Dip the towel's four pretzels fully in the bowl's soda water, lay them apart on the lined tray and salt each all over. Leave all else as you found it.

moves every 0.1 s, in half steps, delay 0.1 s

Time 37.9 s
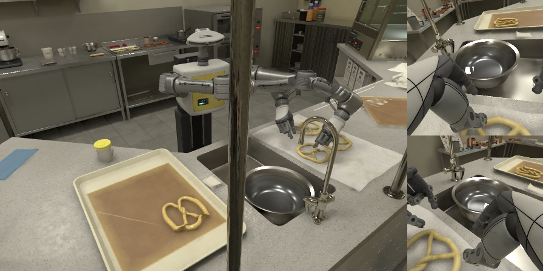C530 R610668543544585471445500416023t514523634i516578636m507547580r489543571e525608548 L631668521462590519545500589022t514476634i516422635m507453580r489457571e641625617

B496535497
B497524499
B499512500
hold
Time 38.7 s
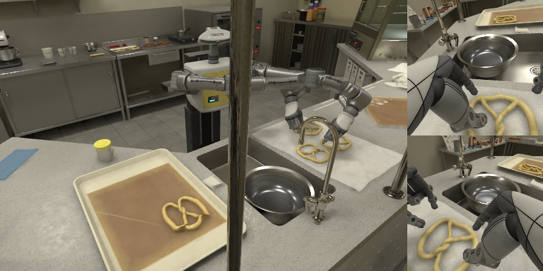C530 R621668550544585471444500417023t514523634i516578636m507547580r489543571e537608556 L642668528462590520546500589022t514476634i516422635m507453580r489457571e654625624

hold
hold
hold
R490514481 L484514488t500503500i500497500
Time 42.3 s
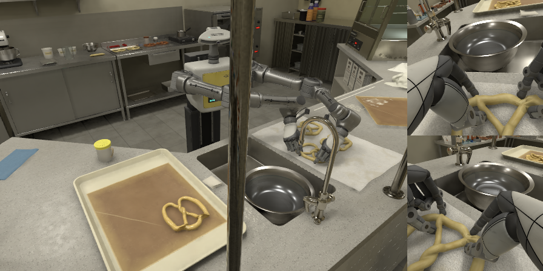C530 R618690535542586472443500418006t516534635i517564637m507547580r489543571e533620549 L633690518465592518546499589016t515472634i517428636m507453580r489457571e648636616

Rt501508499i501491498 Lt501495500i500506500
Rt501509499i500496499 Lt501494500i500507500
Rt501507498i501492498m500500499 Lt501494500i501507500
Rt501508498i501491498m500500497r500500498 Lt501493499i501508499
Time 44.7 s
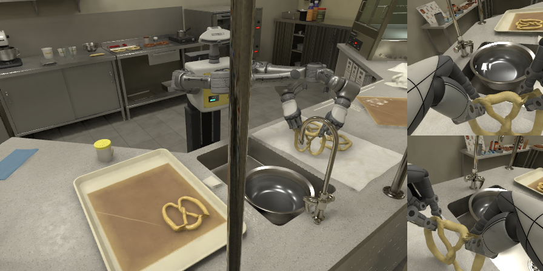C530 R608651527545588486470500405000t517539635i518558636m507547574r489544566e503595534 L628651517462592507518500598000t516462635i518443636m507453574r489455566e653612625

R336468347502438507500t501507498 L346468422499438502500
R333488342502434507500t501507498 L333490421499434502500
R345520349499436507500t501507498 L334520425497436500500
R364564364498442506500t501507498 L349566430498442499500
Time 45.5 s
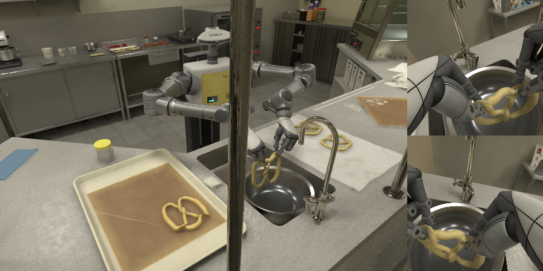C530 R558666479535592515538500408000t517539635i518558636m507547574r489544566e448616524 L577666490468593482451500587000t516462635i518443636m507453574r489455566e632614598

R523628470t501507498 L523630470500500497500
R524612457497500503500t501507498 L525614458500500497500
R528594450t501507498 L528596450500500497500
R530588450t501507498 L530590450
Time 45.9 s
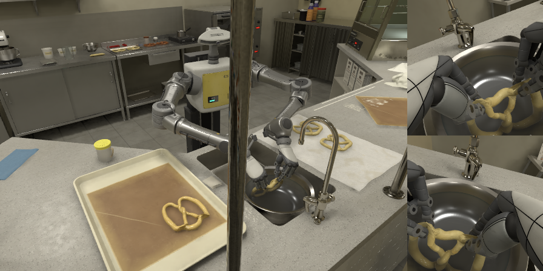C530 R562694473532594514539501408000t517539635i518558636m507547574r489544566e456631523 L581694484469594483451500587000t517461635i518443636m507453574r489455566e627631593

R526568464t501507498 L526568464
R514536483497502500500t501507498 L516536485
L507508501500498497500
R500496506
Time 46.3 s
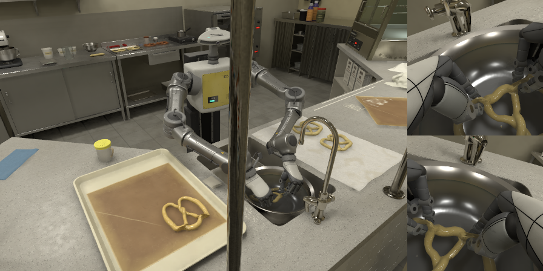C530 R566708464532594514539501408000t517539635i518558636m507547574r489544566e466641523 L586708475470594484451500587000t517461635i518443636m507453574r489455566e619641590

hold
hold
hold
hold
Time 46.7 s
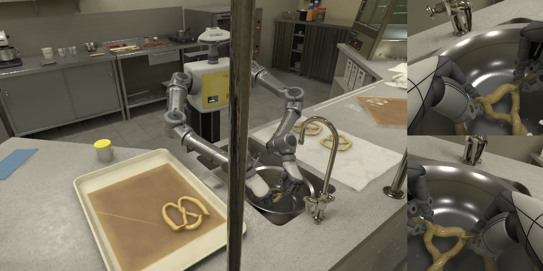C530 R566708465532594513539500408000t517539635i518558636m507547574r489544566e466641523 L586708476471594484451500587000t517461635i518443636m507453574r489455566e619641590

R505498504 L505500504
R506498505
hold
hold
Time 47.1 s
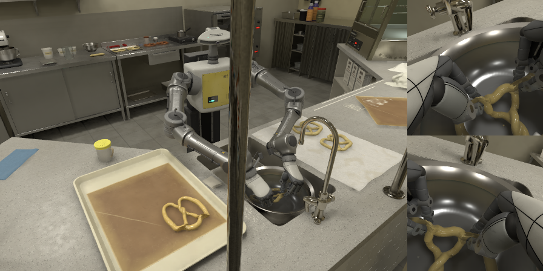C530 R567708465532594513539500408000t517539635i518558636m507547574r489544566e467641523 L586708476471594484451500587000t517461635i518443636m507453574r489455566e619641590

hold
hold
R502496504 L502498504
R506498508 L508498507 B500499499
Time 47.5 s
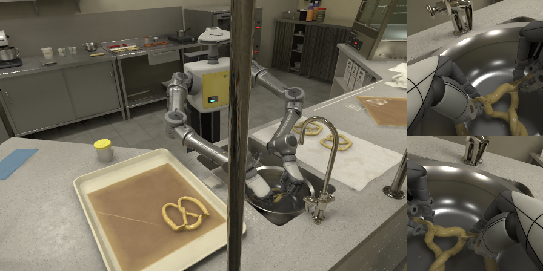C530 R567708465532594513539500408000t517539635i518558636m507547574r489544566e467641523 L586708476471594484451500587000t517461635i518444636m507453574r489455566e619641590

R514498512 L514498512 B501497498
R521498516500498500500 L520498517499498502500e513498506 B502494496
R527498518 L525500519 B502492494
R531498519500498500500 L531498522500498500500 B502490493
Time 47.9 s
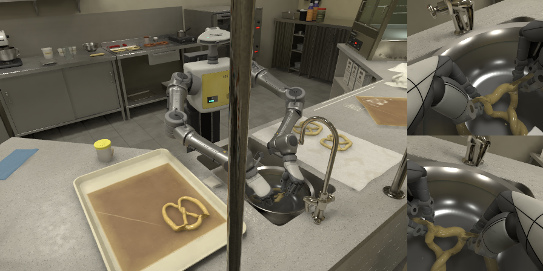C530 R568708465532594513538500408000t517539635i518558636m507547574r489544566e467641523 L587708476470594483451500587000t517461635i518444636m507453574r489455566e620641590

R537498524500496500500 L535498527500498500500 B503489492
R543496530 L543496532500496500500 B504488491
R549498532500496500500 L548500533500496500500 B504487490
R555498534500496500500 L551500536502496501500e536496529 B504485489
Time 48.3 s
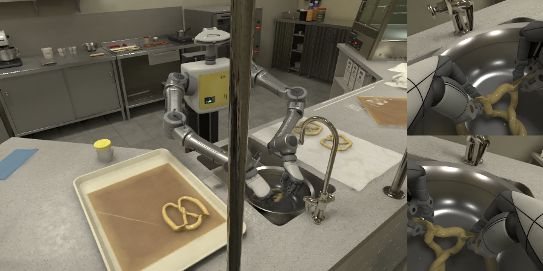C530 R567708465532594513538500408000t517539635i518558636m507547574r489544566e466640520 L587708476470594483451500587000t517461635i518444636m507453574r489455566e623641589

R555498534500496500500 L552498537502496501500e538490530 B504484489
R554496536500496500500 L554496539500496500500 B504484488
R555498537500496500500 L554500539501496498500 B504484488
R556496536498496499500 L555498537500496500500 B504484488
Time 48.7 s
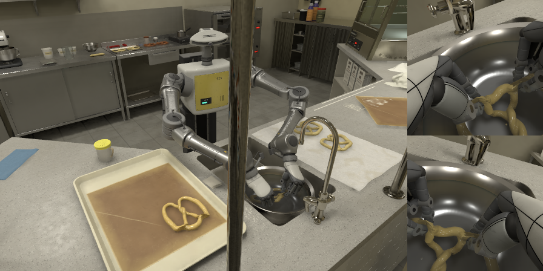C530 R567708465532594514538501408000t517539635i518558636m507547574r489544566e464640518 L587708476470594483451500587000t517461635i518444636m507453574r489455566e624639588

R555498534498496499500 L554498536500496500500 B504484489
R552498532500494500500 L551498536500496500500e530494529 B504485489
R549496532 L546498535500496500500e527492526 B504485490
R545498528500496500500 L543500532500496500500 B504487490
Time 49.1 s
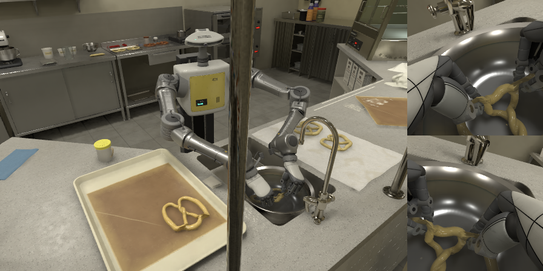C530 R568708465532594513538500408000t517539635i518558636m507547574r489544566e464641517 L587708476470594483451500587000t517461635i518444636m507453574r489455566e625639587

R540498527 L539500528502496501500 B503488491
R533498523500498500500 L533498523 B503490492
R527496521498498499500 L527498521500498500500 B502491494
R521496516 L521498516 B502493496
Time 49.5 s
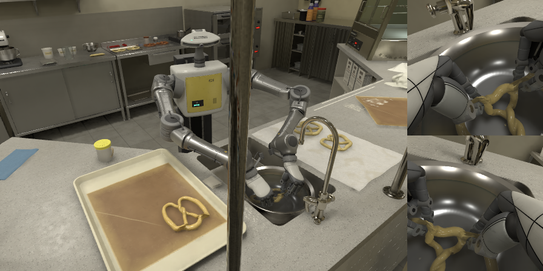C530 R567708465532594514538501407000t517539635i518558636m507547574r489544566e463641516 L586708476470594484451499587000t517461635i518444636m507453574r489455566e624638587

R515498510500498500500 L514498512 B501496497
R508498507 B501498498
L502498504
hold
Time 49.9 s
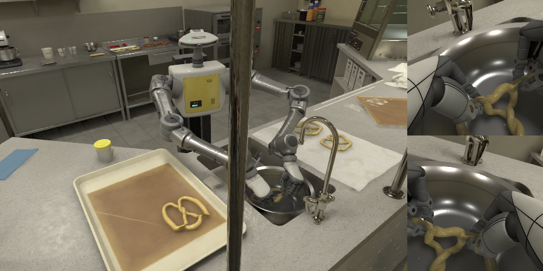C530 R567708465532594514538500408000t517539635i518558636m507547574r489544566e463641516 L586708476470594483452500587000t517461635i518444636m507453574r489455566e624637587

L499498502
hold
hold
R484458521 L486458519
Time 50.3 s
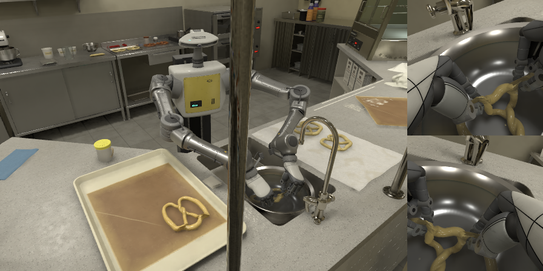C530 R567708465532594513538500408000t517539635i518558636m507547574r489544566e463641516 L587708476470594484452500587000t517461635i518444636m507453574r489455566e624637587

R472416539500500497500 L474416539499500502500
R465378549 L469380548e525434527
R467364548501500496500 L468364546497500503500
R474344536504500495500 L476344534498500506500e511404520
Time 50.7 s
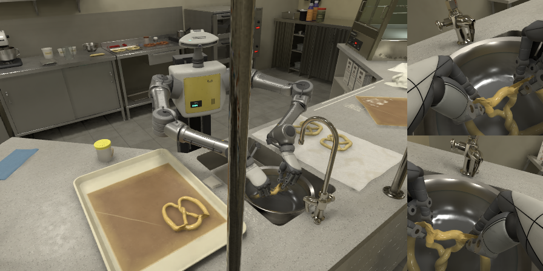C530 R563691472533593513538499407000t517539635i518557636m507547574r489544566e451626512 L582691483469593482451501587000t517461635i518444636m507453574r489455566e629626593

R481328525504500495500 L483328525499500507500e506396521
R482314521505500494500 L483312520498500506500e499394520
R468316522504500493500 L468316522498502506500e491402516
R408350524502508494500 L410350525498506506500e474422488
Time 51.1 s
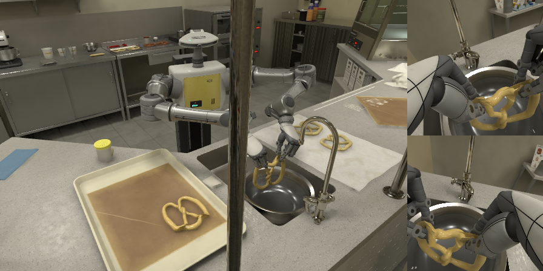C530 R559656477537592515537500407000t517539635i518557636m507547574r489544566e443608513 L579656488465592480451501587000t517461635i518444636m507453574r489455566e630605598

R342396527502516494500 L343396528499508504500e454448452
R289446526502520494500 L291448528499510502500e430466418
R268480526503522497500 L269480525499512502500e411480399
R262496527503524500500 L265498527499512502500e392488390
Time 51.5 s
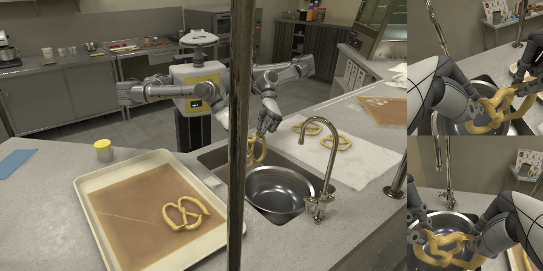C530 R533638481542590511528498404000t517539635i518557636m507547574r489544566e417600517 L552638493462590480455501589000t517461635i518444636m507453574r489455566e623597590

R267498531503524500500 L271498529497512503500e373492390
R268498532501524498500 L274498532497512503500e354492397
R268498532501524498500 L274496532499512504500e338492409
R268498532501524498500 L272498530499512504500e325494425
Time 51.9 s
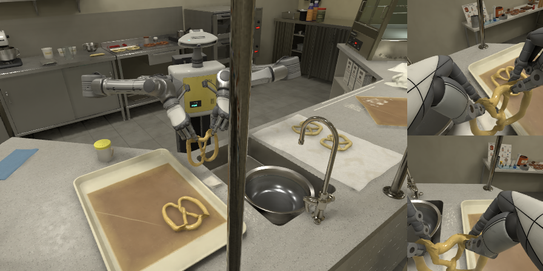C530 R485638486546589503511498401000t517539635i518557636m507547574r489544566e376598540 L504638498459590482462502593000t517461635i518444636m507453574r489455566e597594568

R275504530500524500500 L279504528497512503500e317500442
R307530524500520500500 L313532523497510503500e338522458
R356562513502516501500 L362564513497508503500e376546469
R434590488502510501500 L438592486e436566476
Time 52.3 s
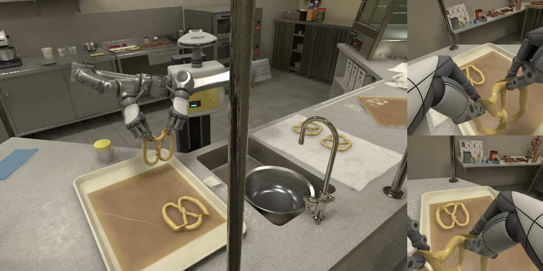C530 R440641491547588495494497400000t517539635i518557636m507547574r489544566e353595578 L458641503457589485470502595000t517461635i518444636m507453574r489455566e560593555

R499606465 L503606460e490578481
R536606446 L543606442e523580486
R545594439499500502500 L551596435497500503500e528574490
R544584440 L547586440e522568493
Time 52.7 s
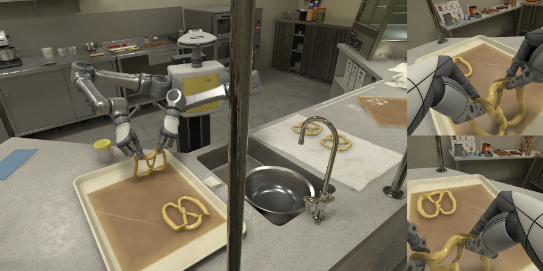C530 R434661485547588494490499400000t517539635i518557636m507547574r489544566e354597574 L452661497456589486472502596000t517461635i518444636m507453574r489455566e554607551

R541578443 L543578442e520562496
R540568445497502500500 L541570443e515556497
R540560445 L542564446498500499500e510550498
R539556446 L540558448
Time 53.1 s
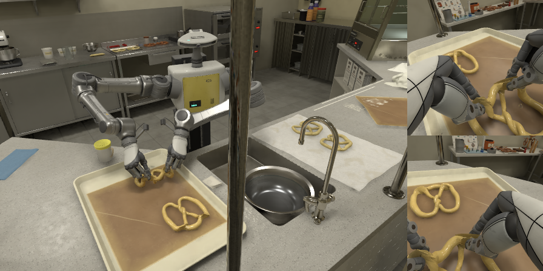C530 R443680471547588493490498401000t517540635i518557636m507547574r489544566e362607553 L461680483456588485472502596000t517461634i518444636m507453574r489455566e558622550

R533550452 L536550452497500500500
R523528470497500500500 L525530471
hold
L503498503
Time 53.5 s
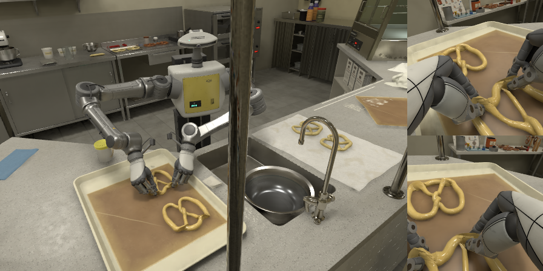C530 R448689463547588493490498400000t517540634i518558636m507547574r489544566e366613546 L467688474456588484472503596000t517461634i518444636m507453574r489455566e560627550

R500498503
hold
hold
hold
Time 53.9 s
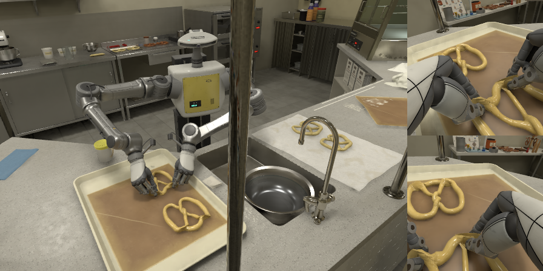C530 R448689463547588493490497401000t517540634i518558636m507547574r489544566e367613546 L467688474456588484472504596000t517461634i518444636m507453574r489455566e560628550

Rt501505499i501493498 Lt500495499i500505499
Rt500499499i500500499m500500501r500500501 Lt499502500i499497501m500500501r500500501
Rt498490500i498515501m500500504r500499504 Lt498514500i498481501m500500504r500501504
Rt497485500i498519500m500500506r500499505 Lt497520500i499479500m500500506r500501505
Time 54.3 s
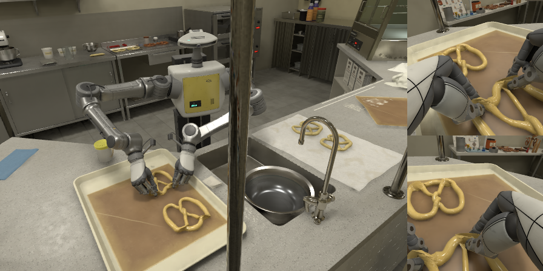C530 R448688463547588493490497401000t517538634i518557636m507547575r489544566e367613546 L467688474456588484472504596000t516462635i518442636m507453575r489456566e560628550

Rt498486500i499520499r500499504 Lt497518500i499477500r500501504
Ri500511498r500500502 Lt498512499i499486498
Ri500505499 Lt499508499r500500501
Rt500499500 Lt499506499i500498499
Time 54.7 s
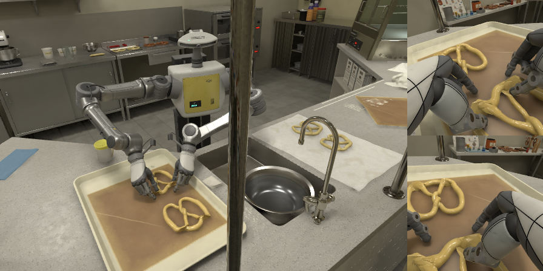C530 R448689462547588493490497401021t514525634i517577636m507547580r489543571e367613546 L467689474456588484472503596029t513481634i516418636m507453580r489457571e560628550

hold
hold
Lt500501500
Lt500500501
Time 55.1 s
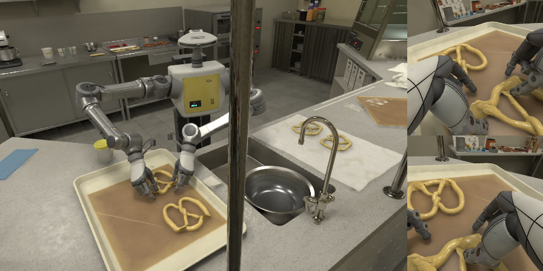C530 R448689462547588493490497401022t514524634i517578636m507547580r489543571e367613546 L467689474456588484472504596035t513486633i516416635m507453580r489457571e560628550

R502496504 Lt500499501
Lt500498500
R500490503 L502490504t500498500
R496464502 L505464507e501472498
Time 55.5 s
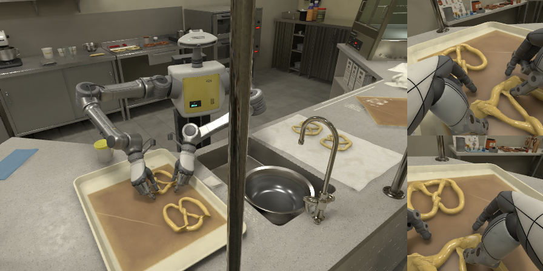C530 R448688463547588493490497401022t514524634i517578636m507547580r489543571e367613546 L467688474456588484472503596033t513484634i516416635m507453580r489457571e560628550

R490436505 L505436515t500499500e510454501
R480418523498500496500 L494418534499500504500e509448502
R476416543500500494500 L491416550499500507500
R503426558501498493500 L513426561499500507500
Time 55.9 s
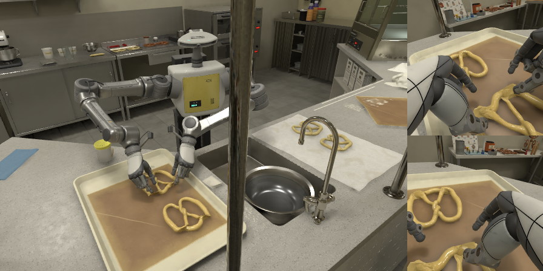C530 R445676465548587492490496401022t514524634i517578636m507547580r489543571e362606554 L467676479454587483472503596032t513483634i516416635m507453580r489457571e563617551

R540444561501496493500 L548442563499500504500
R579466555501494496500 L586466553500500503500e594474526
R598484545501492498500 L605484544e602486532
R606494542502492501500 L610494538e603490539
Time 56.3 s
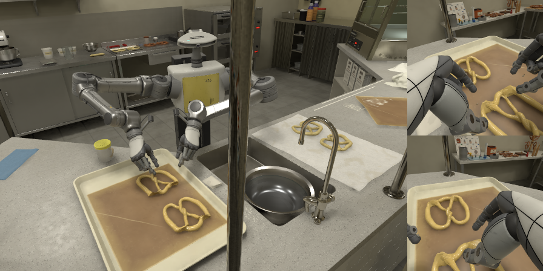C530 R452666475552585493492497400022t514524634i517578636m507547580r489543571e361603556 L475666489452586482471504596032t513483634i516416635m507453580r489457571e576613554

R604496542500494500500 L609496536e601494545
R602494544500494500500e551506438 L609496539e600494552
R604492545501494498500 L611494540502500501500e599496560
R605492544500492500500 L612496539e594492566
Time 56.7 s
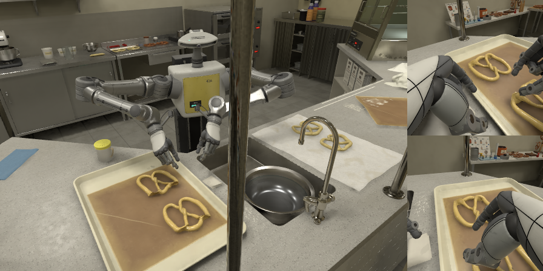C530 R475665484552585496497497400022t514524634i517578636m507547580r489543571e372605542 L500665497451586482471503596032t513483634i516416635m507453580r489457571e602611567

R606494542500492500500 L613496537
R604494542500494500500 L610496538503500500500
R602494544501494498500 L609496539
R603494547500494500500 L608496543e576490590
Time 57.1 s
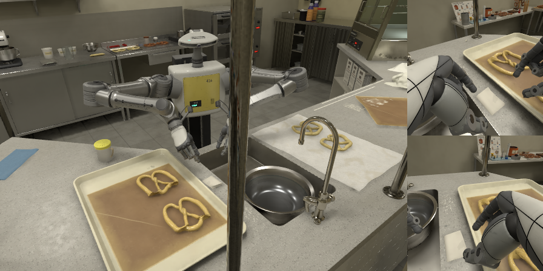C530 R495664492552585499501498400022t514524634i517578636m507547580r489543571e383607532 L520664504451585483471503596032t513483634i516416635m507453580r489457571e616610578

R603496549500494500500 L608496543e571486596
R601496551500494500500 L607496545e562484599
R600498552500494500500e603504457 L604498548e555486601
R599498554500494500500e607502463 L603500549502500501500e549486606
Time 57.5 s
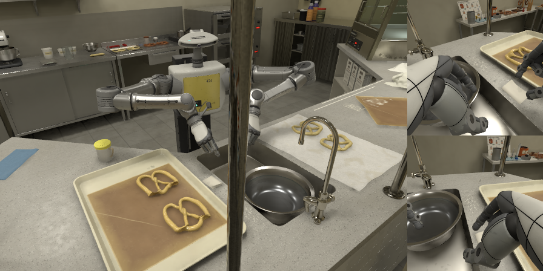C530 R518664502552585502506498400022t514524634i517578636m507547580r489543571e407609518 L545663514451585483471502596032t513483634i516416635m507453580r489457571e634607604

R598498555501494498500 L603500552e540482609
R595500558501494498500 L602502554
R594500560500494500500 L596500557
R592502561500494500500 L595502558
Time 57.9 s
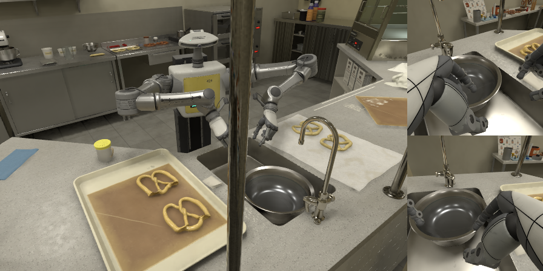C530 R536664512552585504510499401022t514524634i517578636m507547580r489543571e424610514 L564664523450585483471502596032t513483634i516416635m507453580r489457571e640605621

R591502566500492500500 L596502560
R588504566500494497500 L594504560
R587504568500494497500 L592504561
R587504568500494500500 L591504563503500500500
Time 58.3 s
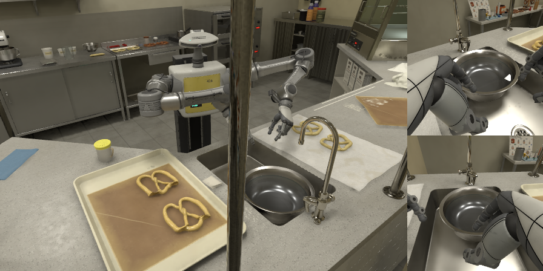C530 R556664526552585507515499401022t514524634i517578636m507547580r489543571e447611513 L584665535450585483471502596032t513483634i516416635m507453580r489457571e643602645

R587502568500494500500 L590504565
R586504569501494498500 L590504565
R587504570500494497500 L591504563
R589504569500494497500 L592504561
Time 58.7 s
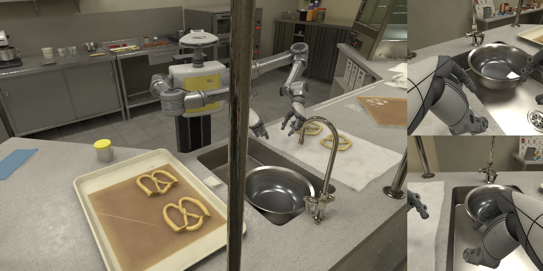C530 R577666542551585510519500402022t514524634i517578636m507547580r489543571e475613519 L606666550450585484471501596032t513483634i516416635m507453580r489457571e639598668

R587504568501494498500 L591504563
R587504568501494498500 L590504565503500500500
R583504566498494499500 L587502562
R575502560498494499500 L576502556
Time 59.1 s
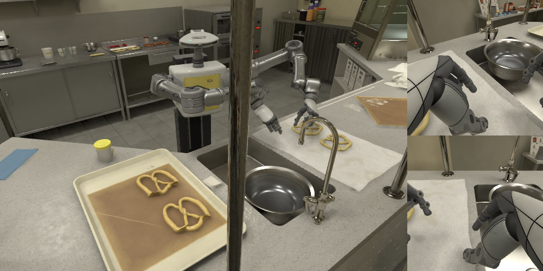C530 R596667556551585513523500403022t514524634i517578636m507547580r489543571e494614529 L626667563449585484470500595032t513483634i516416635m507453580r489457571e635598680

R559500548 L560502544
R532498528501498498500 L532500525
R509498508500498497500 L508498509500500500500
hold
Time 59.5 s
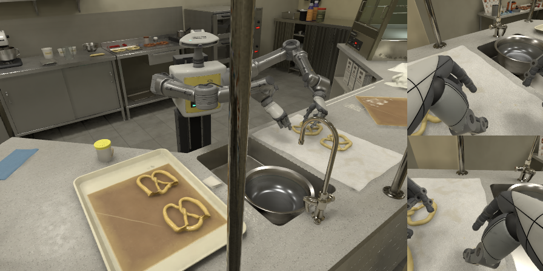C530 R607668564550585513526500403022t514524634i517578636m507547580r489543571e502614535 L637668570449585484470500596032t513483634i516416635m507453580r489457571e634598683

hold
hold
hold
R496496502 L496498502
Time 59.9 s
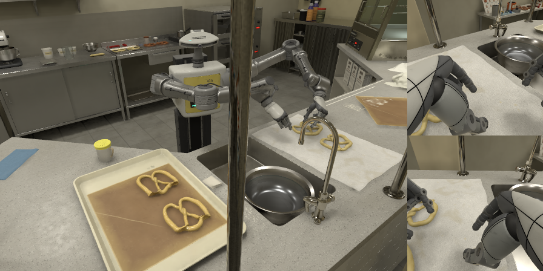C530 R607668564551585514526500404022t514524634i517578636m507547580r489543571e502614535 L637668570449585484470500595032t513483634i516416635m507453580r489457571e634598683

R492496501 L494496500501500498500
hold
hold
hold
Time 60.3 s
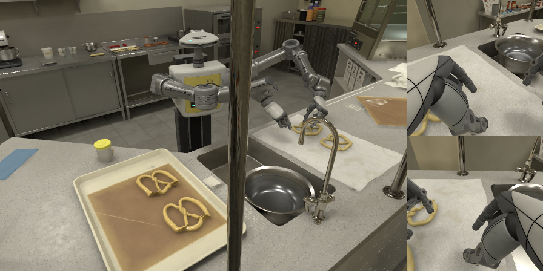C530 R606668564551585514526500404022t514524634i517578636m507547580r489543571e501614535 L636668570450585484470500595032t513483634i516416635m507453580r489457571e634598683

hold
B500499504
B501495514
B502490530
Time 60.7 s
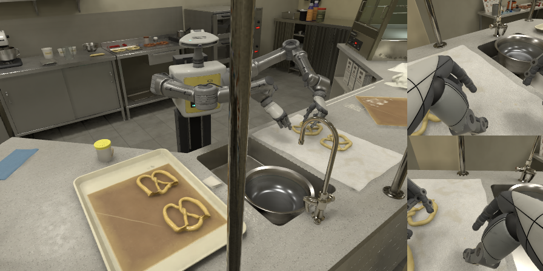C530 R606668564551585514527500404022t514524634i517578636m507547580r489543571e502614534 L637668571450585484470500595032t513483634i516416635m507453580r489457571e633598685

B504485546
B505482559
B505479567
L497498500 B505477572
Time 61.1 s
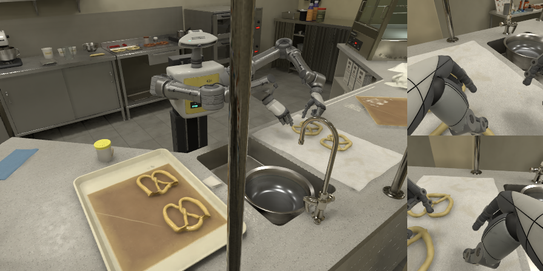C530 R611668576549585520538500407022t514524634i517578636m507547580r489543571e510614534 L640668586452585478459500591032t513483634i516416635m507453580r489457571e624598698

B506476574
B506478572
B505480565
B504483553
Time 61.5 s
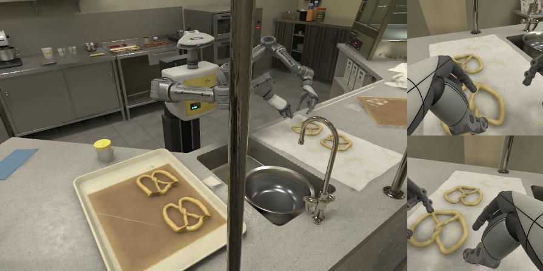C530 R615668597544585529556500417022t514524634i517578636m507547580r489543571e526614536 L642668613457585469441500581032t513483634i516416635m507453580r489457571e602598719

B503487540
B502493524
hold
hold
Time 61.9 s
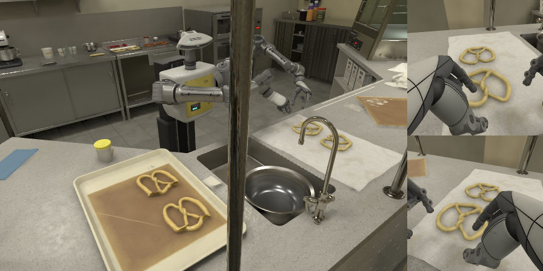C530 R616668610540585535566499425022t514524634i517578636m507547580r489543571e535614538 L640668629462585464431500573032t513483634i516416635m507453580r489457571e588598730

hold
hold
hold
R517520486t500501500i500498500 L509518481t500498500i500503500
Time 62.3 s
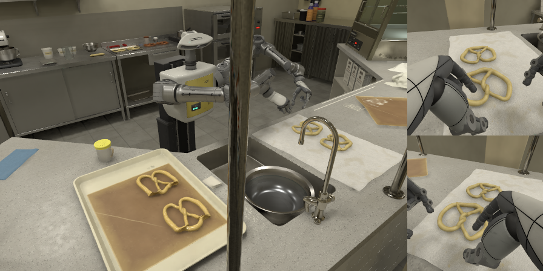C530 R616668610540585535566500425022t514524634i517578636m507547580r489543571e534614538 L640668629461585464431500573032t513483634i516416635m507453580r489457571e588598730

R541544474499500502500t500505499i500494499m500500499r500500499 L524542463501500498500t501495500i500505500
R553560466t500502500i499497500m499500500r500500501 L533560452t501492500i500505500
R550560467499500502500t500503499i500497499m499500500r500500499 L531562455503500497500t501497500i500505500
R534556479499500502500t500500501i500501500m500500501r500500501 L519556469t501497500i500505500
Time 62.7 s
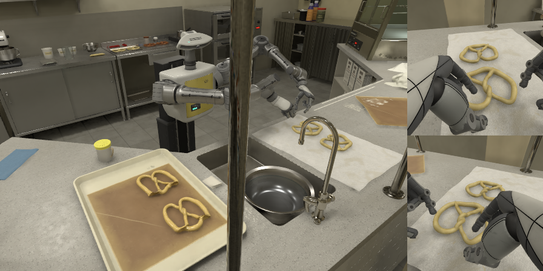C530 R624677605539586534566500425018t515527634i516574636m506547580r489543571e535621539 L646677622461585465432499573024t514477634i516421635m507453580r489457571e599599720

R516550490 L506548481501498496500t501497500
R505544497 L498544493501498496500
R500540500499500502500 L494540498t500499500i500503500
R499524502 L496524499t500497499i500505499m500500497r500500497
